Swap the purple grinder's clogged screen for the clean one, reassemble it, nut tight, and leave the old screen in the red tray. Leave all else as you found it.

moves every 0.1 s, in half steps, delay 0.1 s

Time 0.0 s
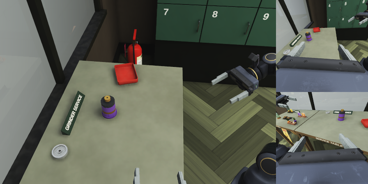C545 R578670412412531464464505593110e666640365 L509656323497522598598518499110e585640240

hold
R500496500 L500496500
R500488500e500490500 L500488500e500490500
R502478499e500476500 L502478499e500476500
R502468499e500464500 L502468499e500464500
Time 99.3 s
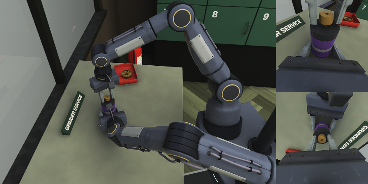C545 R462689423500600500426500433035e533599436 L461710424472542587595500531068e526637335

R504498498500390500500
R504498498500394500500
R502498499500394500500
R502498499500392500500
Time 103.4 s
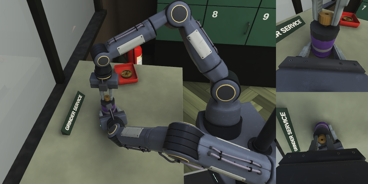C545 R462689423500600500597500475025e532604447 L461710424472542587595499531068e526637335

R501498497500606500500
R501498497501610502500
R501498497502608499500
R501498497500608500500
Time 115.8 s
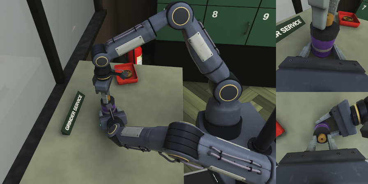C545 R461690423500600500505500400035e532602442 L461710424472542587595500531068e526637335

R501498497500392500500
R503498497500394500500
R503498501500392500500
R504498498500392500500e497516523
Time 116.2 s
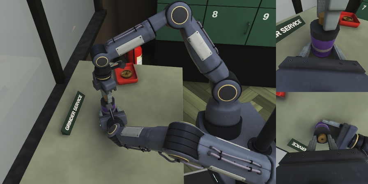C545 R461689423500600500574500432035e532603445 L461710424472542587595500531068e526637335

R502498499500392500500
R502498499500390500500
R502498499500390500500
R504498498500392500500
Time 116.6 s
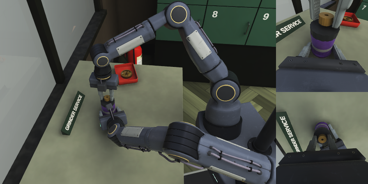C545 R461689423500600500600500504035e531606449 L461710424472542587595500531068e526637335

R502498499501392502500
R502498499501392502500
R502500499500390500500
R501500497500394500500e492522521
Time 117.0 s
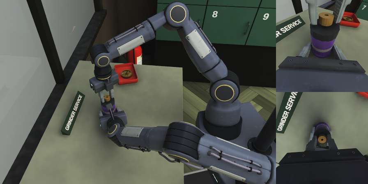C545 R461689423500600500568500574035e531609453 L461710424472542587595500531068e526637335

R502498499500394500500
R504498498500390500500
R504498498500398500500
R502498499500436500500
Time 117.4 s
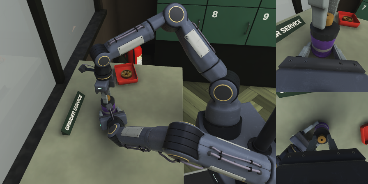C545 R462690423500600500497500600035e530612457 L461710424472542587595500531068e526637335

R502498499500476500500
hold
R502498499500500500465
hold
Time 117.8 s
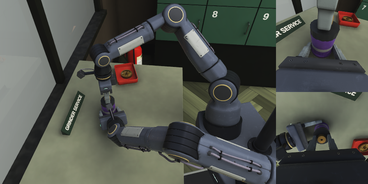C545 R461689423500600500478500597035e530613457 L461710424472542587595500531068e526637335

hold
hold
hold
hold
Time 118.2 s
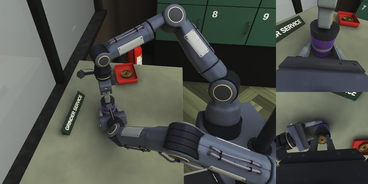C545 R461689423500600499478501597025e530613457 L461710425472542587595500530068e526637335

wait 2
R502498499501544502500
R502498499501586502500
R502498499500608500500
R502498499500606500500e500490485
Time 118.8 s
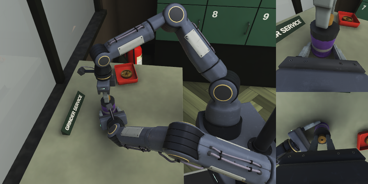C545 R461689423500600499516501599025e531611455 L461710425472542587595500530068e526637335

R504498498503610501500
R504498498500610500500
R501498497500608500500
R501498497500608500500
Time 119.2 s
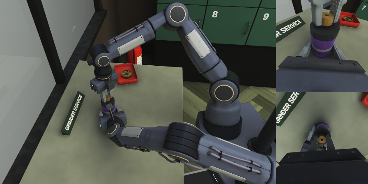C545 R462689423500600499582500558025e531607451 L461710425472542587595500530068e526638335

R501498497500606500500
R501498497500608500500
R501498497500608500500e498492486
R501498497500608500500
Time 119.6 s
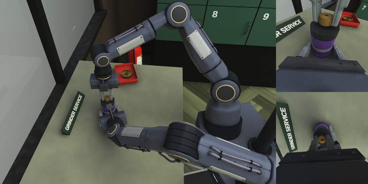C545 R462690423500600500599500484025e532605447 L461710424472542587595500531068e526638335

R501498497500608500500
R501498497500610500500
R499498498500608500500
R499498498500610500500
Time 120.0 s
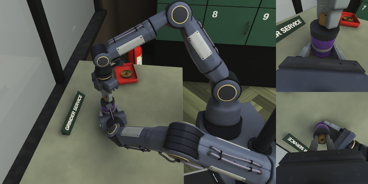C545 R462690423500600500559500419025e532602443 L461710424472542587595500531068e526638335

R499498498500608500500
R499498498501608502500
R499498498501610502500e498496486
R500498500501610502500
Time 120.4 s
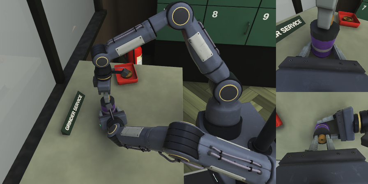C545 R462690423500600500485500401025e532601440 L461710424472542587595500531068e526638335

R500498500500608500500
R500498500500608500500
R500498500501606502500
R500498500501608502500
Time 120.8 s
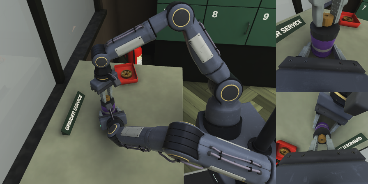C545 R462690423500600500420500441025e532599435 L461710425472542587595500531068e526638335

R501498502500608500500
R501498502500610500500
R503498501501608502500
R503498501503610501500
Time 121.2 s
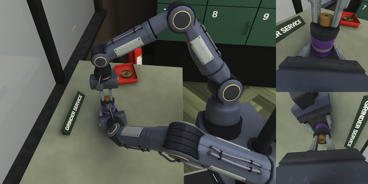C545 R461690423500600499401500514025e533598431 L461710425472542586595500531068e526637335

R503498501502606499500
R503498501500608500500e496498482
R503498501501610502500
R503498501502600499510
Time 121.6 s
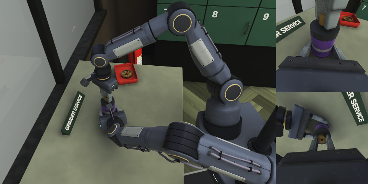C545 R461690423500600499440500580025e532597426 L461710425472542587595500531068e526637335

R502498499502564499500
hold
R504498498501504502500
hold
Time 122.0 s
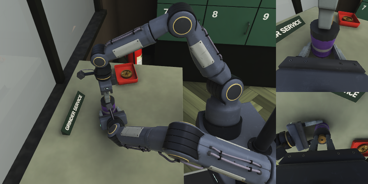C545 R461690423500600500474500597031e532597424 L461710425472542587595500531068e526637335

hold
hold
hold
R502498499500456500500
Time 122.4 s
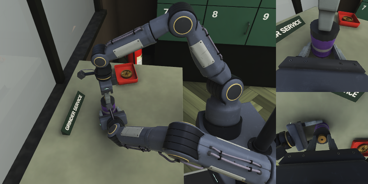C545 R462690423500600500474500597035e533596424 L461710425472542587595500531068e526637335

R502498499500414500500
R502498499500392500500
R502498499502392499500
R502498499502390499500
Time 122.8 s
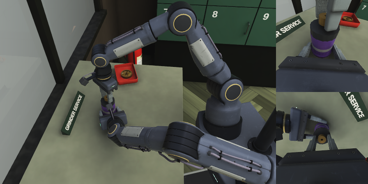C545 R461690423500600500419500559035e532597428 L461710425472542587595500531068e526637335

R504498498500390500500
R504498498500392500500e498510529
R502498499500390500500
R502498499500392500500
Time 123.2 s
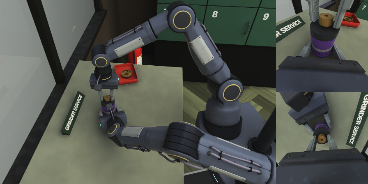C545 R462690423500600500401500484035e533599434 L461710425472542587595500531068e526637335

R501498497500392500500
R503498497500392500500
R502500499502392499500
R502500499502392499500
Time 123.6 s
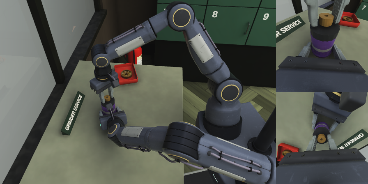C545 R461690423500600500441500419035e533600438 L461710425472542587595500531068e526637335

R502498499500392500500
R502498499500394500500
R504498498500390500500
R504498498500392500500
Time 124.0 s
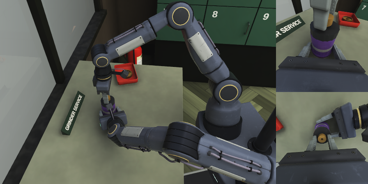C545 R461690423500600500514500401035e532602441 L461710425472541587595500530068e526637335

R502498499502390499500e495514524
R502498499502394499500
R502498499500392500500
R502498499500392500500
